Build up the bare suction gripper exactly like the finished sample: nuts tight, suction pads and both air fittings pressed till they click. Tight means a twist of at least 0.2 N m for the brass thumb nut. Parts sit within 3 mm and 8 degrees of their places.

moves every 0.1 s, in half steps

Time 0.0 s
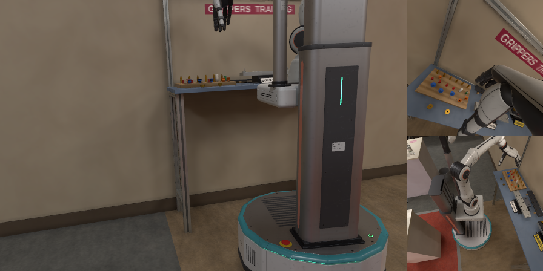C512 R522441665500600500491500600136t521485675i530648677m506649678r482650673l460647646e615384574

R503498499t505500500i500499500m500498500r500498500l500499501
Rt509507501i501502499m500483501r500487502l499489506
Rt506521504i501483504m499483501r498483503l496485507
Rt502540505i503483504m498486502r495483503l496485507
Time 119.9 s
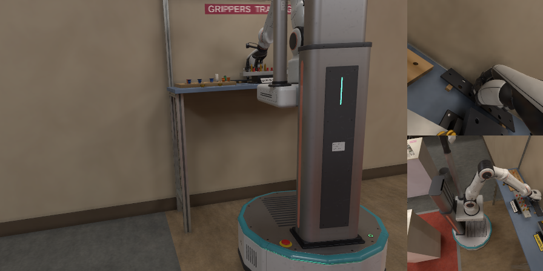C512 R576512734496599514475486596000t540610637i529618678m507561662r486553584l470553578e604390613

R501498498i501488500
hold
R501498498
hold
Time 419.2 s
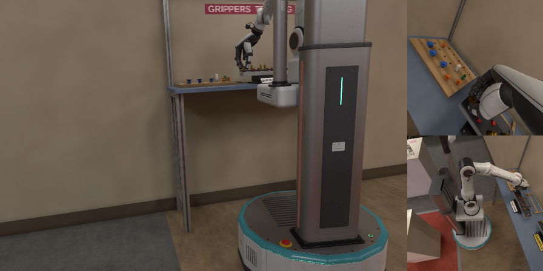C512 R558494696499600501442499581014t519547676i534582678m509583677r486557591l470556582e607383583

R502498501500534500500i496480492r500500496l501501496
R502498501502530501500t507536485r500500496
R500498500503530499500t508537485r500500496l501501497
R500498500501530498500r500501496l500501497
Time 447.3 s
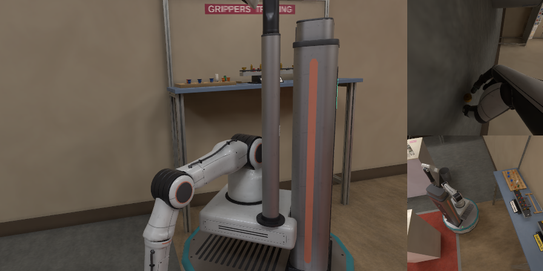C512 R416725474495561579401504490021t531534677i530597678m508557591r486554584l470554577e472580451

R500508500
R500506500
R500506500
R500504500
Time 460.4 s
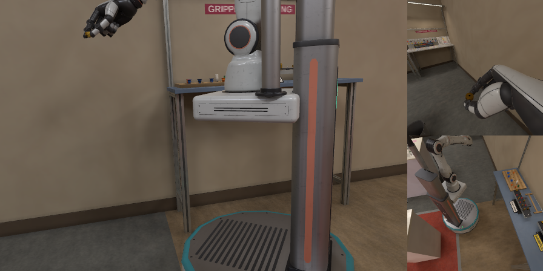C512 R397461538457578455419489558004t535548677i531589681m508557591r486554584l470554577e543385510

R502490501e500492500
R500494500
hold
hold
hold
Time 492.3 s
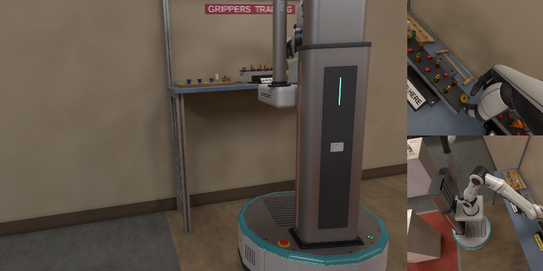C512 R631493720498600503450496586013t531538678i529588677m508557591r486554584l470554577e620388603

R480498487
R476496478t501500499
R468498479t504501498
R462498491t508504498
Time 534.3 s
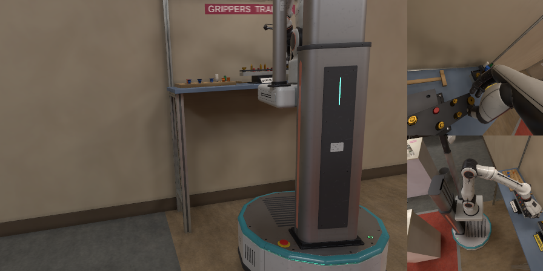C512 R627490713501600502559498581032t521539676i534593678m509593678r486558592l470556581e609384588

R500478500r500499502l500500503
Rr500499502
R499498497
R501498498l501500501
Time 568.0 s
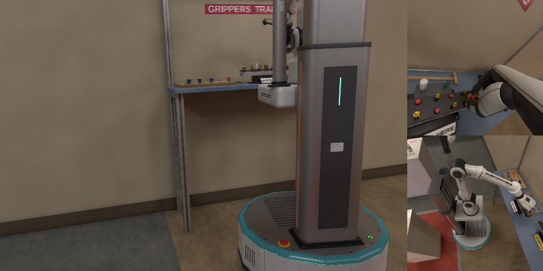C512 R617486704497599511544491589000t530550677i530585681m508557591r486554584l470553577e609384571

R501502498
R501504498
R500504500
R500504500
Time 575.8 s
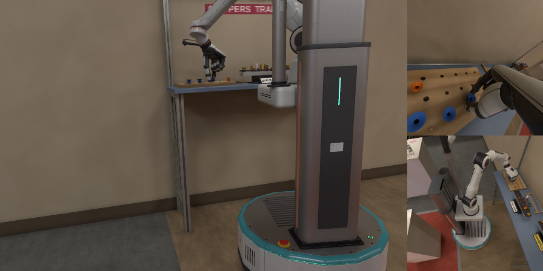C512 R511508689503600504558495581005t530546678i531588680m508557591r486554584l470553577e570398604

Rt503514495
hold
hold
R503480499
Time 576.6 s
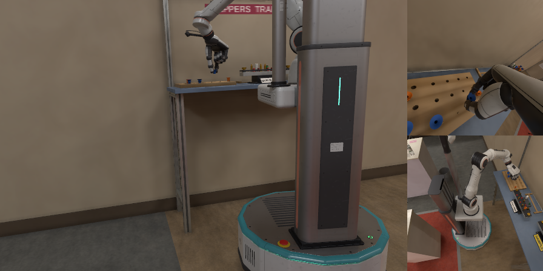C512 R517494691503600505559495581004t533548676i531589680m508557591r486554584l470553577e576394601

R589448516498506499500
R599464519
R601472520500504500500
R607476521501506498500
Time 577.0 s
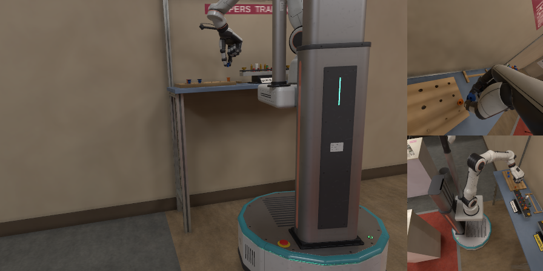C512 R539487695502600504562496579004t533548676i531589680m508557591r486554584l470553577e589388596

R604476521501506498500
R602478521501506498500
R605478520501506498500
R605478520501506498500
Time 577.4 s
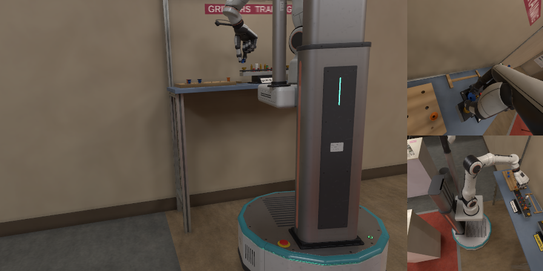C512 R561482700502600503565496576004t533548676i531589680m508557591r486554584l470553577e598385591

R602478521501506498500
R604478521501506498500
R602478521502506496500
R602478521502506496500
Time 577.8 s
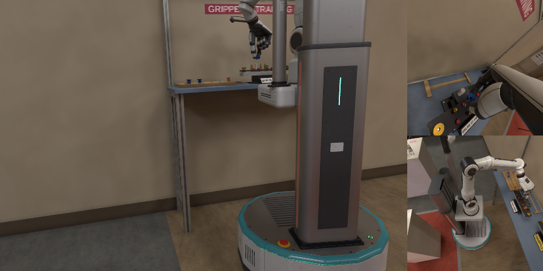C512 R583478705503600503568496573004t533548676i531589680m508557591r486554584l470553577e604384586

R604478521501506498500
R607482521501506498500
R604488521501506498500
R594508519
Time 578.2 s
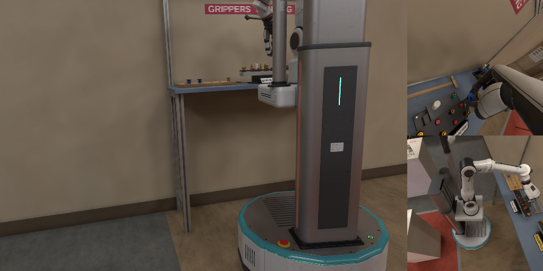C512 R605475711502600503570496571004t533548676i531589680m508557591r486554584l470553577e607384585

R582526516502504496500
R552538509
R520536504
R504524500
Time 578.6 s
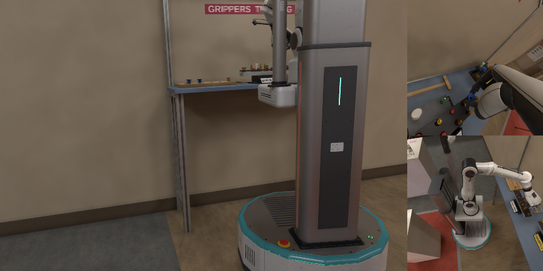C512 R614482713503600503571496570004t533548676i531589680m508557591r486554584l470553577e607384587

hold
hold
hold
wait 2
R499500497
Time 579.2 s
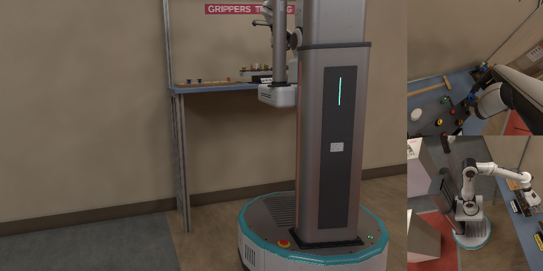C512 R614483713504600503571495570004t533548676i531589680m508557591r486554584l470553577e607384588

hold
hold
hold
R501500498
R499506497499500497500
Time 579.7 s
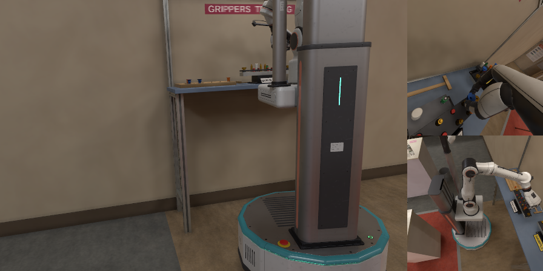C512 R614483713504600503571495570004t533548676i531589680m508557591r486554584l470553577e607384588

R497510496500500496500
R497508496500500496500
R499504497
R501502498
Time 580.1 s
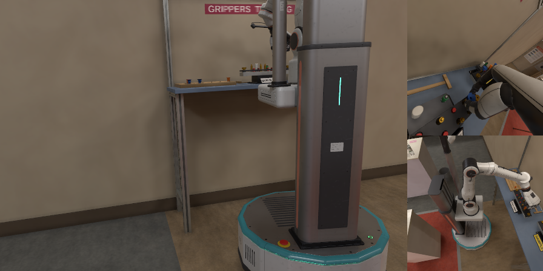C512 R614485712507600503571493570004t533548676i531589680m508557591r486554584l470553577e607384589

R501502498
hold
R501502498
hold
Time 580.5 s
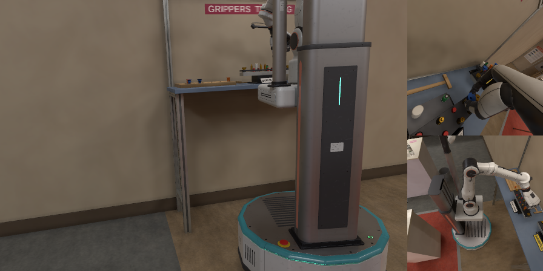C512 R614486712507600503571493570004t533548676i531589680m508557591r486554584l470553577e607384589

R501504498
R500504500
R500504500
R501504498
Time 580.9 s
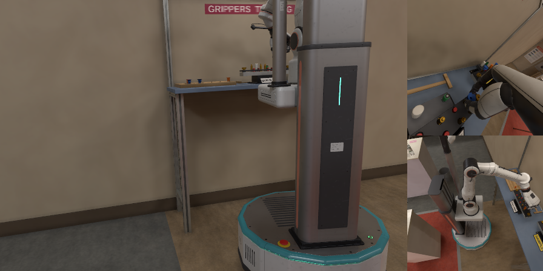C512 R614487712507600503571493570004t533548676i531589680m508557591r486554584l470553577e607385589

R501506498
hold
R501498498
hold
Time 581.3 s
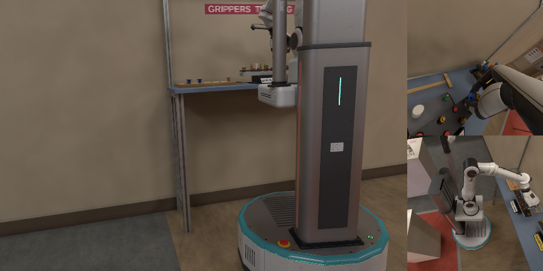C512 R614487712507600503571493570004t533548676i531589680m508557591r486554584l470553577e607385590

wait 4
Rt502491500i500505500
Rt504482499i500508500
Rt506482499i500509500
Rt502486499
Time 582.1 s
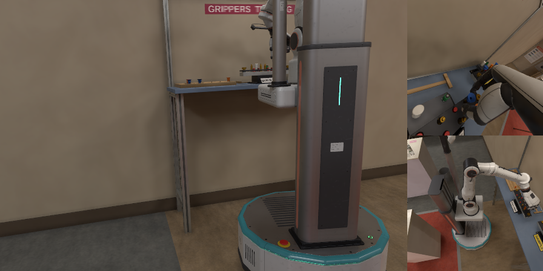C512 R614487712507600503571493570024t537531675i531596680m508557591r486554584l470553577e607385590

Rt497499501i499501499
Rt494504501
Rt495506502i499500499
Ri499500499
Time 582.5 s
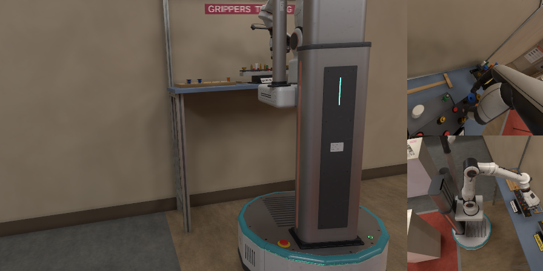C512 R614487712507600503571493570022t532534677i530597679m508557591r486554584l470553577e607385590

hold
Ri500500499
Rt499500500
hold
R501496498
R501480498
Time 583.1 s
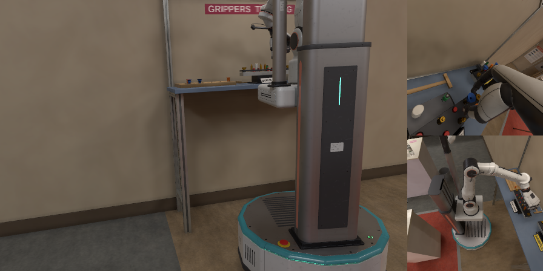C512 R614486712507600503571493570021t531535677i530597678m508557591r486554584l470553577e607385590

R495462497
R468456492500496500500
R437464482500492500500
R412482478500488500500
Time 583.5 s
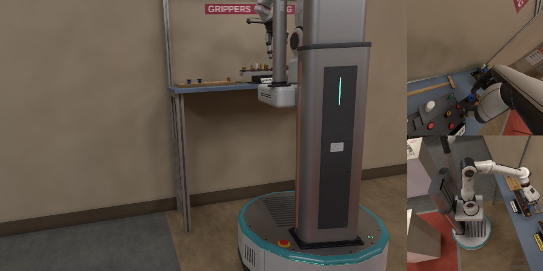C512 R604478710507600504568492572021t531535677i530597678m508557591r486554584l470553577e607384585

R400498476500488500500
R396512474497486501500
R398516475496486503500
R398516475498486504500
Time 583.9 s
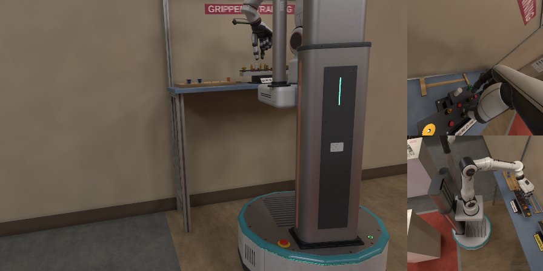C512 R582480704507600504561492579021t531535677i530597678m508557591r486554584l470553577e605384585

R398516475498488504500
R396516474498486504500
R398516475498486504500
R398516475498486504500
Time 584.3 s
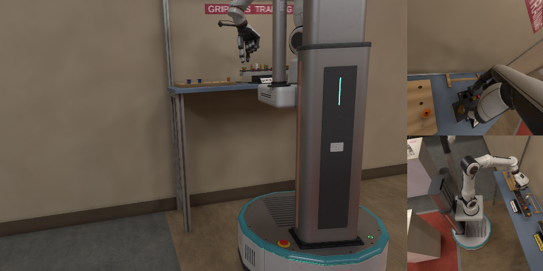C512 R559484699506600505553493584021t531535677i530597678m508557591r486554584l470553577e602385587

R395516476498486504500
R398516475498486504500
R398516475500486504500
R398514475500486504500
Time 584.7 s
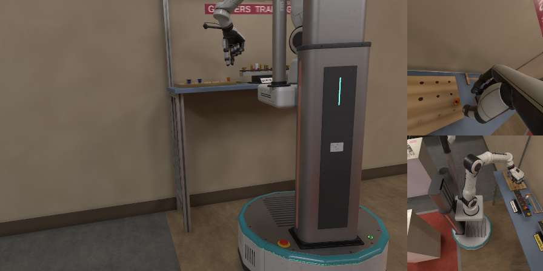C512 R537487693505600505545493589021t531535677i530597678m508557591r486554584l470553577e594386591

R400514476498486504500
R397516477498486504500
R399516478500488504500
R398518475500486504500
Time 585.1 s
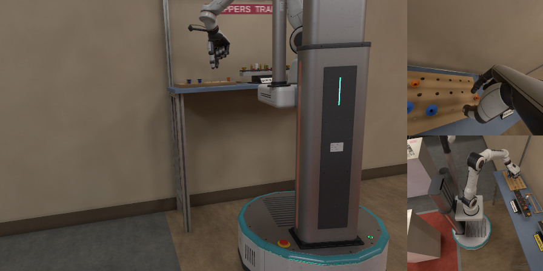C512 R514491688503600505536494593021t531535677i530597678m508557591r486554584l470553577e585389595

R400520476499486502500
R406530477499488502500
R417538481500490504500
R452540488500492504500
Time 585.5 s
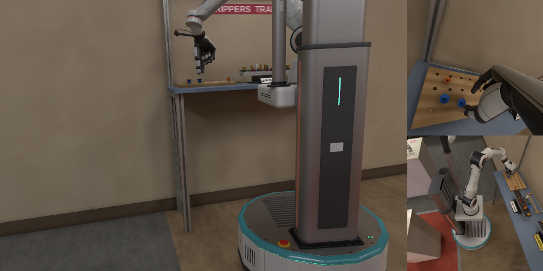C512 R495498683503600505528494596021t531535677i530597678m508557591r486554584l470553577e573394598

R482536495
R496524498
hold
hold
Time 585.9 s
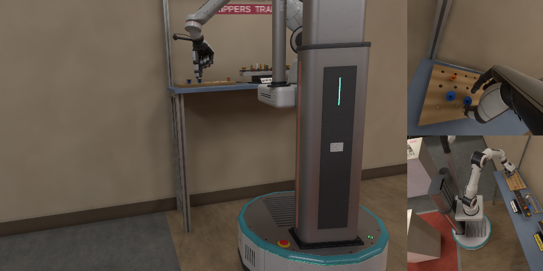C512 R493502682502600505527495596021t531535677i530597678m508557591r486554584l470553577e570396599

hold
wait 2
R504496500
hold
hold
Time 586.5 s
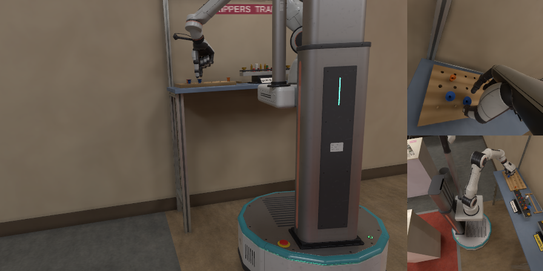C512 R494502683501600505527495596021t531535677i530597678m508557591r486554584l470553577e571396599

hold
R503512499
R503524499
R503530499
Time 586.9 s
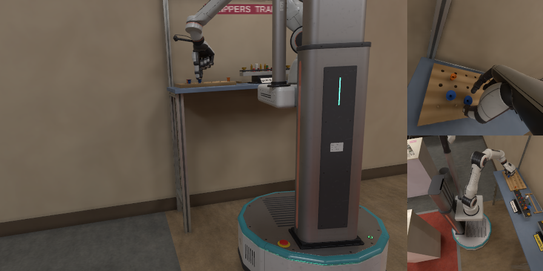C512 R494505683501600505527495596021t531535677i530597678m508557591r486554584l470553577e570396600

R501526498
R502514496
hold
hold
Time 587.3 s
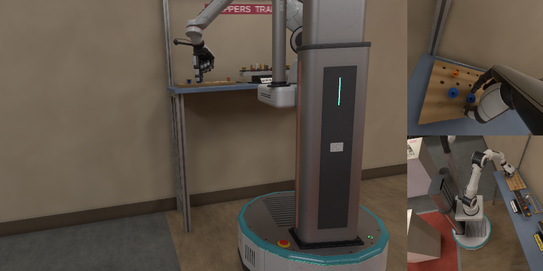C512 R494508682501600505527495596021t531535677i530597678m508557591r486554584l470553577e568397600

hold
R502498501t500511500i500493501
Rt500512500
Ri500493500
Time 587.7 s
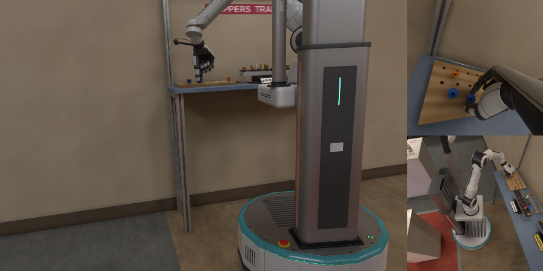C512 R494508683501600505527495596008t531544677i530591679m508557591r486554584l470553577e568397600

Ri500492499
Rt499502500i500493499
Rt499504499i500489498
Rt499507498i499488497
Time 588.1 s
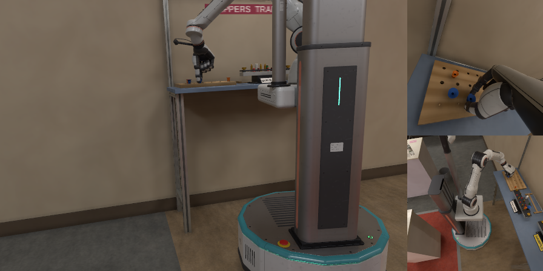C512 R494508683501600505527495596006t530544678i530586679m508557591r486554584l470553577e568397600

Rt499509497i499487496
Rt499513496i498487496
Rt501516495i499487495
Rt504519495
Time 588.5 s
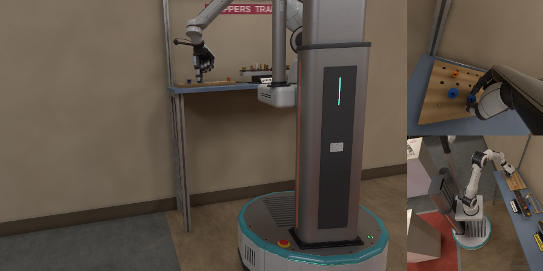C512 R494508683501600505527495596005t529545677i529585678m508557591r486554584l470553577e568397600

hold
R503496499
R504480497
R510460498
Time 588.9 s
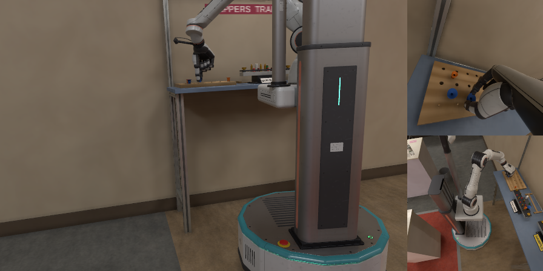C512 R494506682501600505527495596004t533547677i530587679m508557591r486554584l470553577e569397600

R534442504500498500500
R565438510500496500500
R588446513500496500500
R601460515500496500500
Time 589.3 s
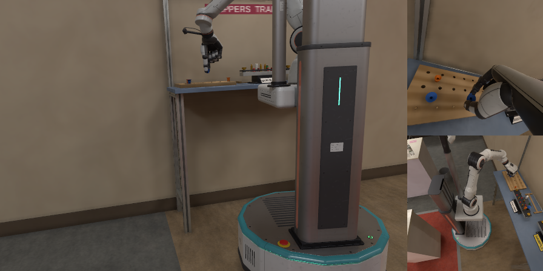C512 R509494685501600505525495597004t533547677i530587679m508557591r486554584l470553577e581390596

R607470516500496500500
R607474516500496500500
R608476514501496498500
R610476515501496498500
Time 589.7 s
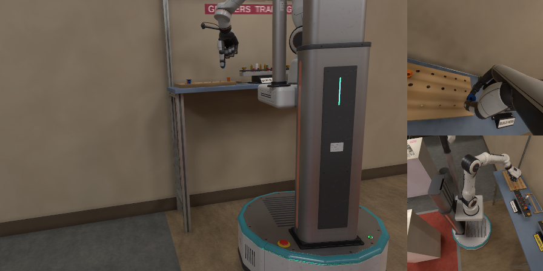C512 R532489689500600505521495598004t533547677i530587679m508557591r486554584l470553577e597385588

R607478516501496498500
R607478516501496498500
R609476517501496498500
R609476517
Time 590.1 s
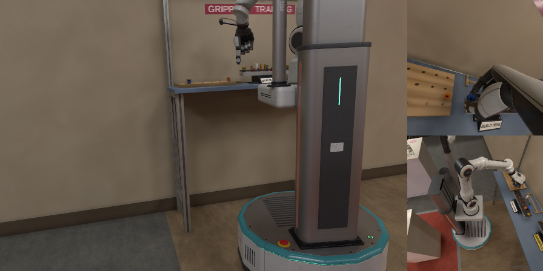C512 R555484694500600505517495598004t533547677i530587679m508557591r486554584l470553577e608384579

R607476516501496498500
R610476515501496498500
R610476515501496498500
R609478517501496498500
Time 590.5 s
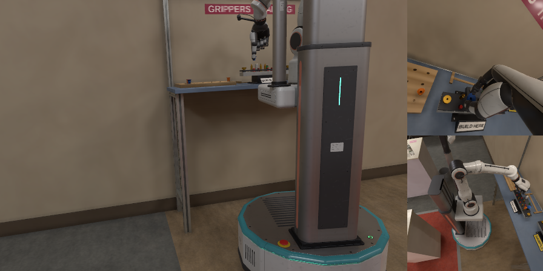C512 R578479698500600505514495599004t533547677i530587679m508557591r486554584l470553577e612384569

R609480517501496498500
R609484517
R602496516501498498500
R594512516501496498500
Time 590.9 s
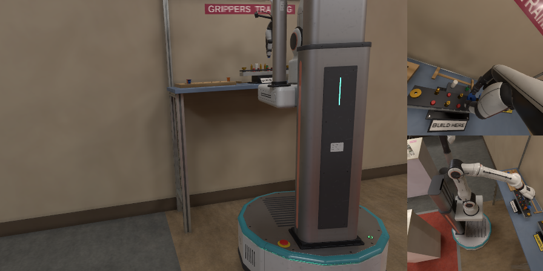C512 R600478702499600505511495599004t533547677i530587679m508557591r486554584l470553577e610384566

R562528511
R530534503
R510524498
hold
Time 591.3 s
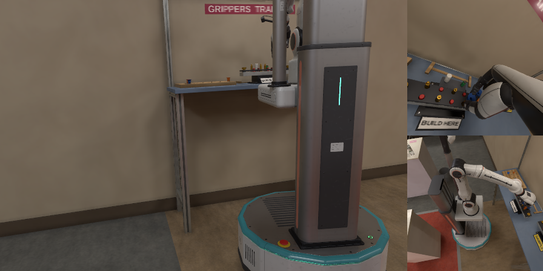C512 R607483703500600505510495599004t533547677i530587679m508557591r486554584l470553577e609384570

hold
hold
hold
hold
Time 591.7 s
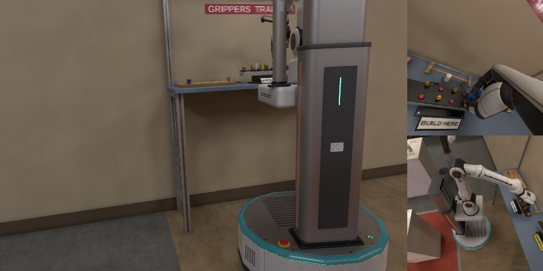C512 R607483703500600505510495599004t533547677i530587679m508557591r486554584l470553577e609384569

R498500499
hold
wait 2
R501502498
R498506499499500497500
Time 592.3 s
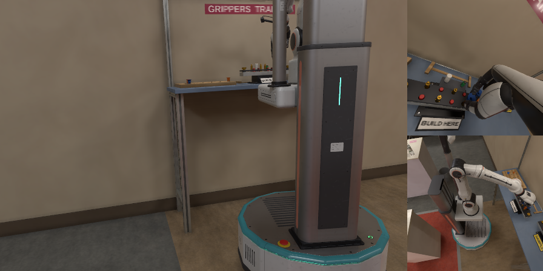C512 R606484703500600505510495599004t533547677i530587679m508557591r486554584l470553577e609384570

R498510499498500495500
R500508500
R501504498
R501502498
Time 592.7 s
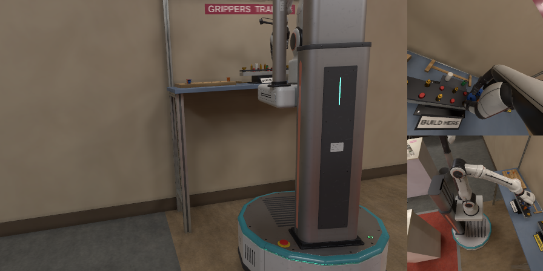C512 R606485703503600504510495599004t533547677i530587679m508557591r486554584l470553577e609384571

R501502498
R501502498
R501504498
Rt495501500i500496499
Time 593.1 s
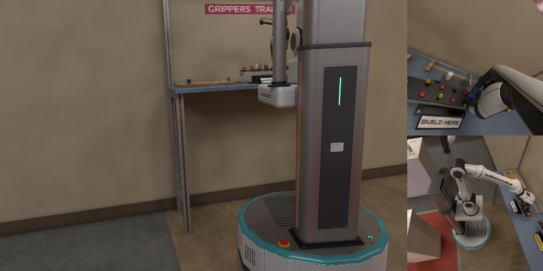C512 R606486703503600505510495599004t533547677i530587679m508557591r486554584l470553577e609384571

R501504498t493501500i500494498
R501504498t492502500i501492498
R501506498t496505499i500489497
R501506498t502508499i500488497
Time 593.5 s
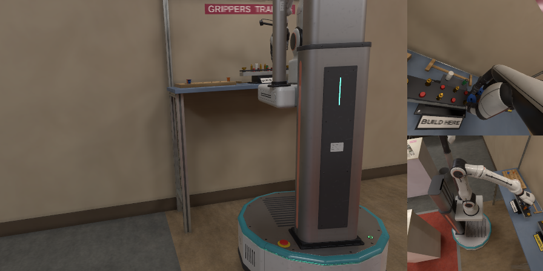C512 R606487703503600505510495599006t525544678i531586678m508557591r486554584l470553577e609384571

R501498498t503511498i499488497
hold
hold
Rt505503499i498498499
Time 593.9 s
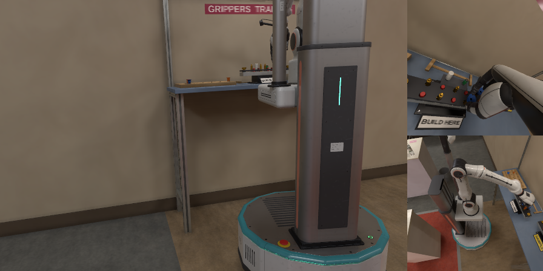C512 R606487703503600505510495599005t527545678i531586679m508557591r486554584l470553577e609384571

Rt507505497i497498498
Rt509508496i496498498
Rt508510495i497495497
Rt503511496i499492497
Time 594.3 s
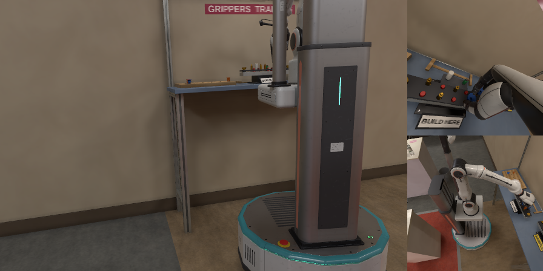C512 R606487703503600504510495599004t536547676i527588678m508557591r486554584l470553577e609384571

Rt500510498i502488497
hold
Rt499489500i499507499
Rt498486498i496507499
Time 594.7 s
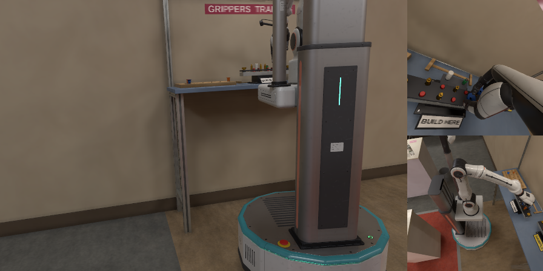C512 R606487703503600504510495599005t536546676i529587678m508557591r486554584l470553577e609384571

Rt498488497i496507499
Rt498492499i498509500
Rt498499502i502505501
Rt497501503i504502501
